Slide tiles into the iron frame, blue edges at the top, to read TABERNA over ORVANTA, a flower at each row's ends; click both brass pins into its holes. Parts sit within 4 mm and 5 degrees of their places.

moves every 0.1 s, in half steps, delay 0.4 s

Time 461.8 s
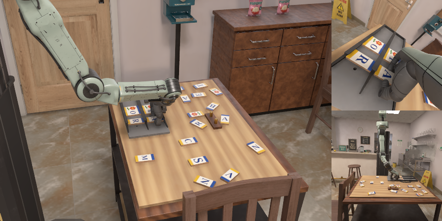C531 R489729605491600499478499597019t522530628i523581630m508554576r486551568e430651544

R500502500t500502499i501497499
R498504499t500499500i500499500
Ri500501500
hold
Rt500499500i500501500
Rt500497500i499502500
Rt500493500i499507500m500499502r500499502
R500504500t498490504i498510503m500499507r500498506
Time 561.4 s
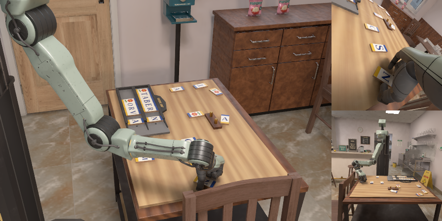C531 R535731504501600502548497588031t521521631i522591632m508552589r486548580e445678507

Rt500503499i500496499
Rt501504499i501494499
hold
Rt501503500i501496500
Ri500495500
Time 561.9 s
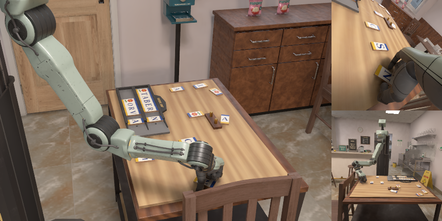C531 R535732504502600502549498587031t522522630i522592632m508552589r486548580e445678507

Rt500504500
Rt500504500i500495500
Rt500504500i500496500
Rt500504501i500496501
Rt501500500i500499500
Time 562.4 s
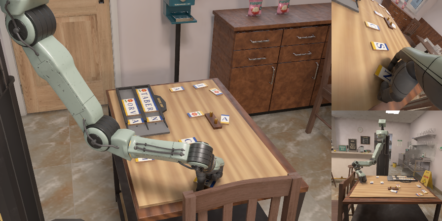C531 R535732504502600502548497587024t522525628i523585630m508552589r486548580e445678507

Rt501503499i501497499m500500498r500500497
Rt501505498i501494497m500500496r500500496
R499502502t501506499i501494498
R499492502t500506499i501493498m500500496r500500496
R499480502m500500496
R500472500i501492498m500500496r500500497
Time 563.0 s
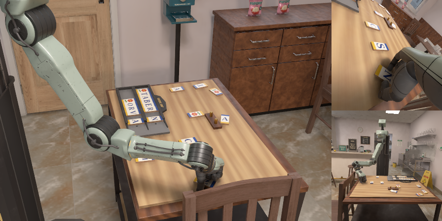C531 R535732504501600502548497587019t522529628i523582630m508552588r486548578e445678507

R498466503t500506498m500500496r500501497
R490454510500498500500
R475456531500492500500m500500496r500501497
R455470556499484502500
R438486576499478502500m500501497r500501497
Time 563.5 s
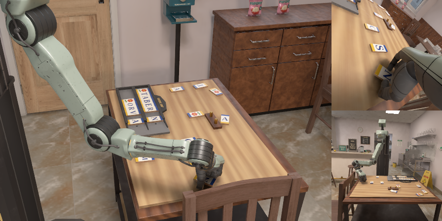C531 R535728504501600502548498587018t523530629i523581630m508552582r486549573e445678507

R427496588500476500500
R423500593502474501500
R422500594502472501500m500501499r500501499
R421502596502472501500
R421502596500472503500
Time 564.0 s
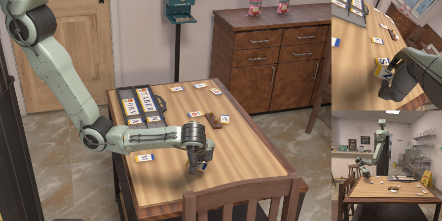C531 R526720516501600501539498592018t522530629i523581630m508553577r486550569e439683513

R422500594500474503500
R422500594503474502500
R422502594503472502500
R422504594502472501500
R423506593502474501500
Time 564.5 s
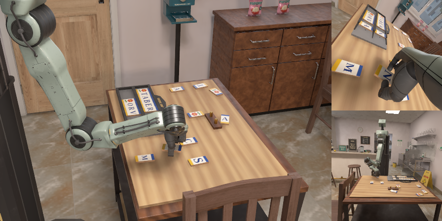C531 R502719544501600501512499599019t522530629i523581630m508554576r486551567e421690525

R427512588503476502500
R440516573503480502500
R458516551502486501500
R477510528502492501500
R492504511
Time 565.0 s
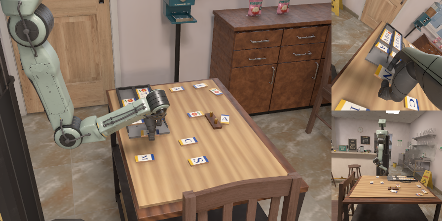C531 R483720567501600501489499599019t522530629i523581630m508554576r486551567e411693530

hold
hold
hold
R502514501
R500528503503500500500
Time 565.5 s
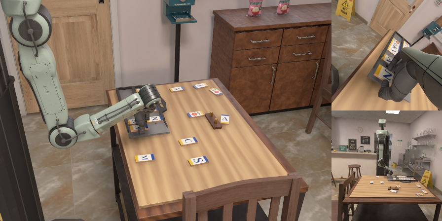C531 R472723579500600501478499597019t522530629i523581630m508554576r486551567e405693531

R499526504
R498518506
R498510513
R495506521
R493504534
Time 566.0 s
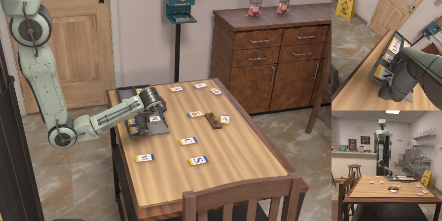C531 R472727580499600503478497597019t522530629i523581630m508554576r486551567e404693531

R489506546
R487506552
R487506555500500500500
R487506555
R488504551
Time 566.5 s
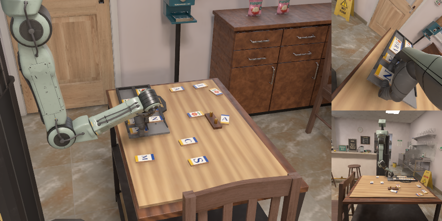C531 R471729586500600503478497597019t522530628i523581630m508554576r486551567e404693531

R492504531
hold
hold
hold
R500500500
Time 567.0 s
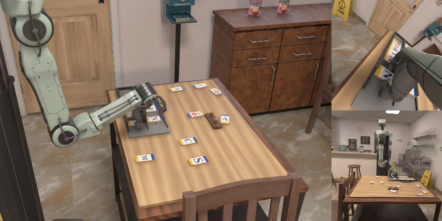C531 R468729600500600502478498597018t523530628i523581630m508554576r486551567e405693534

hold
hold
hold
R500500500
hold
hold
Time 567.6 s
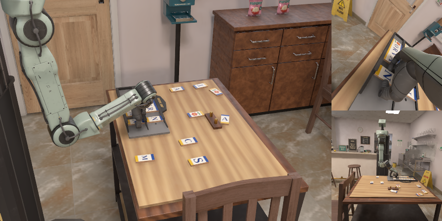C531 R468729600500600503478497597019t523530629i523582630m508554576r486551567e405693534

hold
Rt500504498i501495498
R500502500t500501500i500498500
R499504502t500499500i500501500
hold
Rt500499500i500501500
R500504500t500498500i500501500
Rt500496500i500504500
Rt499492502i499509501m500499505r500499504
Rt498490504i498511503m500499507r500499506
Rt498491504i498510503m500500507r500499506
Rt498492504i498507503m500500507r500499507
Rm500500506r500499506
Rt498494503m500499505r500499505
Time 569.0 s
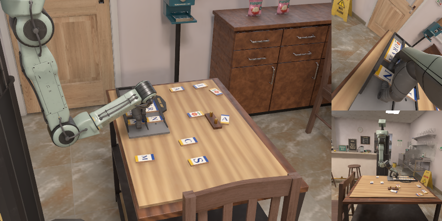C531 R468729600500600503478497597028t522524629i522589631m508553580r486550571e405693534

Rm500499503
R501506498t500494503i500501501
R501498498m500500501
R501488498i500499500
R501480498t501497501i500497499
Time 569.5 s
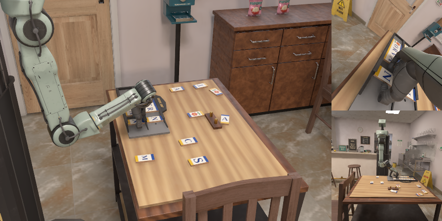C531 R468728600500600503478497597034t520521631i521594633m508552588r486549579e405693534

R501472496500504500500t501503498i500496499
R507466483500514500500t501506497
R516464467500528500500
R527470453500544500500
R532478439500556500500
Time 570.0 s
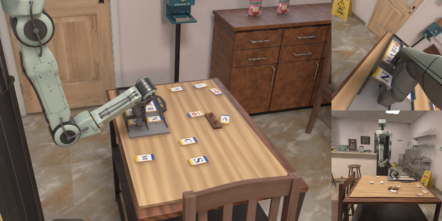C531 R468724600500600502479498598037t521516633i521593633m508552589r486549579e406693534

R534482433500560500500
R535484431500562500500
R535486431499562502500
R535486431497562500500
R536484433498562499500
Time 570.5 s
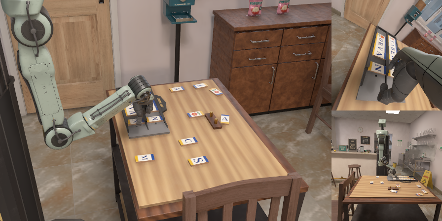C531 R475716586501600503522497598031t521521631i521591633m508552589r486549579e398694530

R536484433498562499500
R535484431498562499500
R534484433498562499500
R534486433497562500500
R535484431497564500500
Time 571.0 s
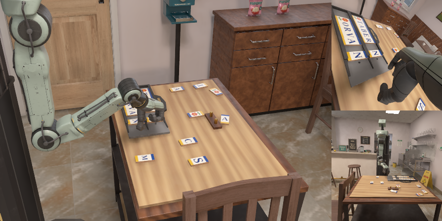C531 R485712567501600503573497568031t521521631i521591633m508552589r486549579e390694528

R535484431497564500500
R535484434497562500500
R535484434497562500500
R535484434497562500500
R534484436497560500500
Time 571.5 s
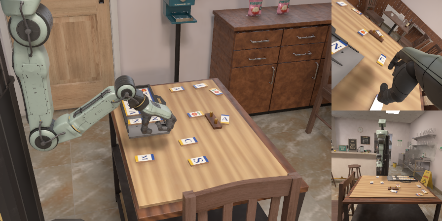C531 R494707548501600502599498515031t521521631i521591633m508552589r486549579e391694528

R529486442497554500500
R522490459497538500500
R515494476497524500500
R507498490
hold
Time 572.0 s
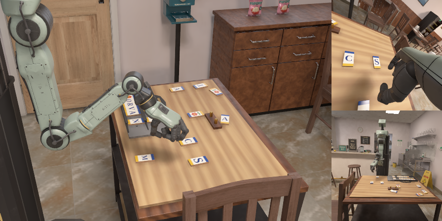C531 R503703532502600501593499463031t521521631i521591633m508552589r486549579e399694529

R499500502498500499500
hold
hold
B500500501
B497500505
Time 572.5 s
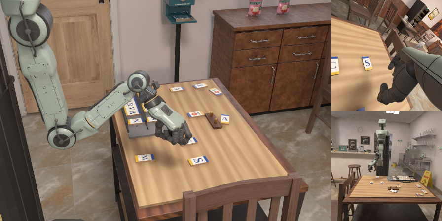C531 R505702527502600500586498450031t521521631i521591633m508552589r486549579e405693530

B492500513
B486500521
B481500527
B476500533
B472499539
B469499545
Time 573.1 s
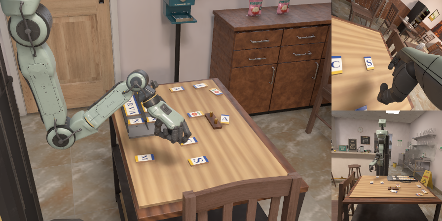C531 R504702531502600500588498452031t521521631i521591633m508552589r486549579e403693531

R499500502 B466499550
B464499555
B462499559
B461498561
B461498562
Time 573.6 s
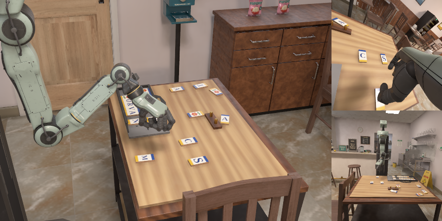C531 R488702550502600500594498466031t521521631i521591633m508552589r486549579e389693534

B462498561
B464499558
B466499555
B469499551
B472499547
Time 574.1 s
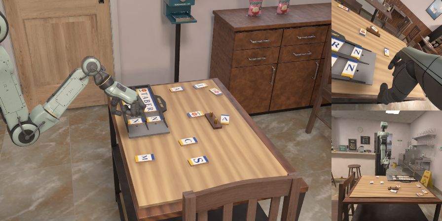C531 R455702575502600500600498492031t521521631i521591633m508552589r486549579e361693534

B476499539
B481500532
B486500524
R503502500 B491500517
R504502498 B497500509
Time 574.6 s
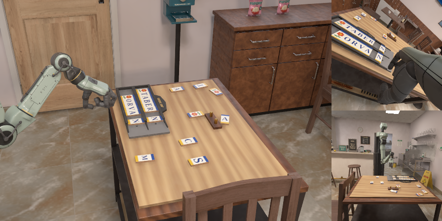C531 R429702588502600501599498510031t521521631i521591633m508552589r486549579e346693530

R503500500 B503500507
B510500513
B517500523
R500502503 B523501533
B529501541
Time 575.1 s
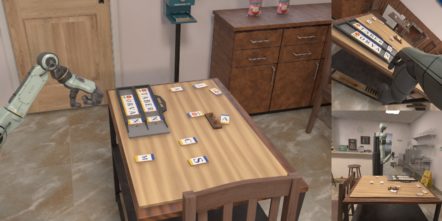C531 R417702591502600501598498518031t521521631i521591633m508552589r486549579e340693528

B536502546
R500500503 B541502552
B545503557
R500502503 B548503560
B550503563
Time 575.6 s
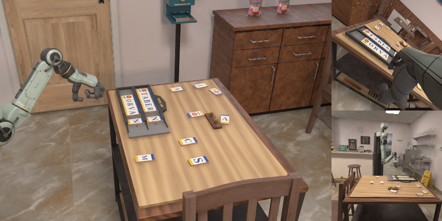C531 R417702609502600501596498528031t521521631i521591633m508552589r486549579e347693540

B551504564
B552504565
B552504562
B551503560
B548503557
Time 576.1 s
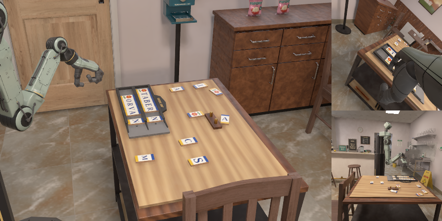C531 R409702649502600502587498549031t521521631i521591633m508552589r486549579e357693566

B544503554
B540503548
B535502541
B529502534
B523501527
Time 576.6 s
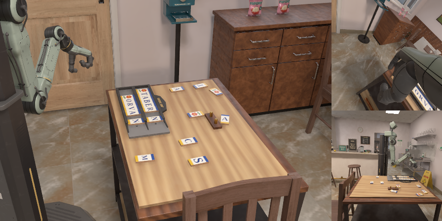C531 R392702687501600502573498569031t521521631i521591633m508552589r486549579e361693594

B516501518
B509501511
R502498497
hold
hold
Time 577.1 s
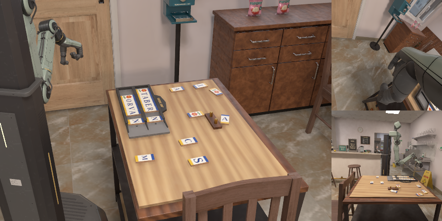C531 R378702708501600502562498578031t521521631i521591633m508552589r486549579e361693609

hold
hold
hold
hold
B500500500
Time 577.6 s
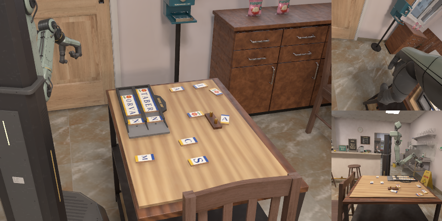C531 R377702709501600502562498579031t521521631i521591633m508552589r486549579e361693610

B500500496
B501500489
B502500480
B502500471
R503500500 B502500463
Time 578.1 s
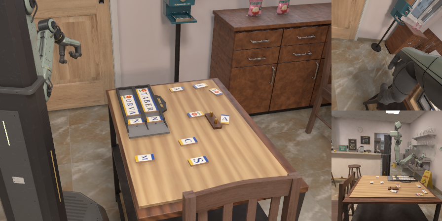C531 R377702709501600502561498579031t521521631i521591633m508552589r486549579e361693610

B503500456
B504500450
B504500445
B504500441
B505500438
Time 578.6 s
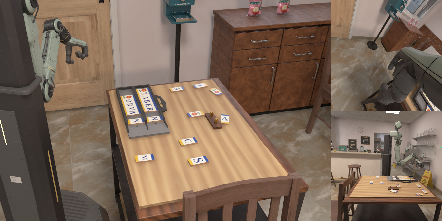C531 R390702707501600502569498572031t521521631i521591633m508552589r486549579e364693610

R501500498 B505500436
B505500434
B505500435
B505500437
B505500440
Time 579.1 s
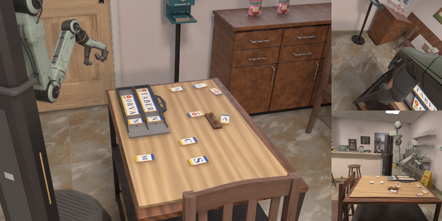C531 R418702699501600502583498555031t521521631i521591633m508552589r486549579e372693610

B504500445
B504500450
B504500456
B503500463
R499500502 B502500472
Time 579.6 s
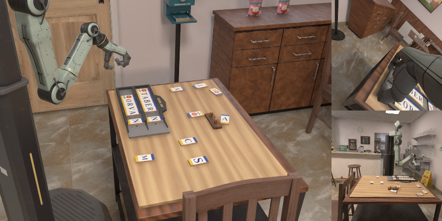C531 R445702683502600501594498534031t521521631i521591633m508552589r486549579e379693608

B502500481
B501500489
R499500502
hold
hold
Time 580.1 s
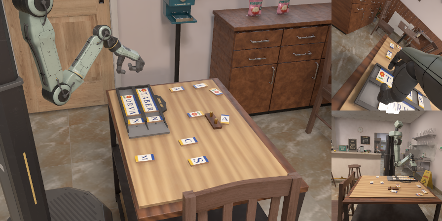C531 R459702671502600501598498520031t521521631i521591633m508552589r486549579e383693607

hold
hold
R510504503500508500500
R524508505500518500500
R544514507503532500500
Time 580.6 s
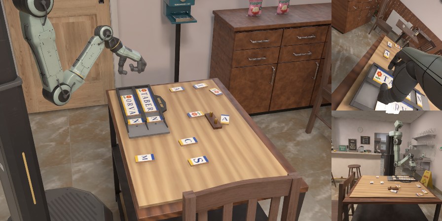C531 R460702670502600501598498518031t521521631i521591633m508552589r486549579e383693607

R563522511503546500500
R573526515503554500500
R577526516503556500500
R577526516503558500500
R575526515502558497500
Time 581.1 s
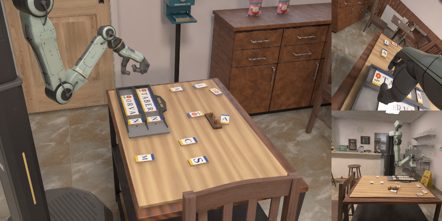C531 R468705672502600502600498500031t521521631i521591633m508552589r486549579e388692613

R575524515502556497500
R573522515502554497500
R567520514502550497500
R558520512502544497500
R553518511501540498500
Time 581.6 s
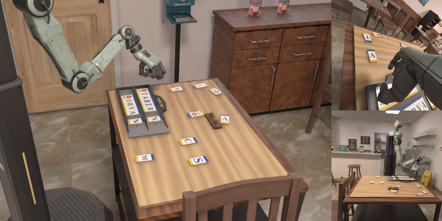C531 R487712676503600503588499452031t521521631i521591633m508552589r486549579e401687626

R549516511501536498500
R545514510502532497500
R543514509502530497500
R537512507501528498500
R530510507500522500500
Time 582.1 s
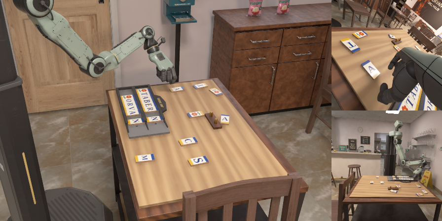C531 R506718679506600502554499416031t521521631i521591633m508552589r486549579e422672644

R519506504500514500500
hold
hold
hold
hold
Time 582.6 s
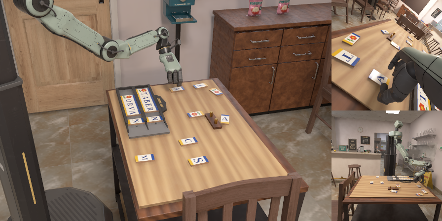C531 R516722682508600501531499405031t521521631i521591633m508552589r486549579e435657652

hold
R501522498
R501544498500500497500
R501546498
R502536501
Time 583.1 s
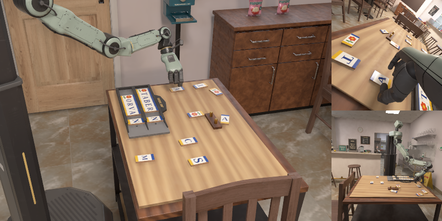C531 R517722682508600501530499405031t521521631i521591633m508552589r486549579e435657652

R502524501
R500516500
R498514499
hold
hold
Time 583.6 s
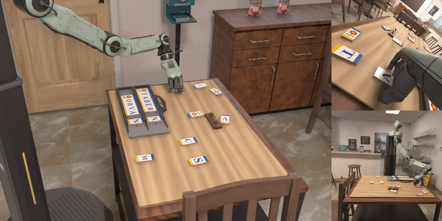C531 R517731681510600501530498405031t521522630i521591633m508552589r486549579e436654653

Rt501501499i500498498
Rt502504499i501495498
hold
Rt501504500i501495500
Ri501495500
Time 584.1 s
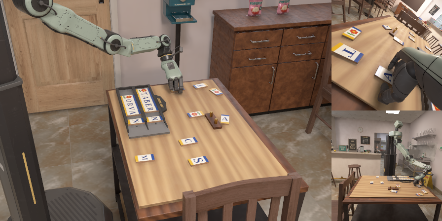C531 R517732682510599501530498405031t521522630i521591632m508552589r486549579e437654654

Rt500504501
Rt500504501i500495501
Rt500504501i500496501
R498508496t500504500i500495500
Rt500501500i500499499
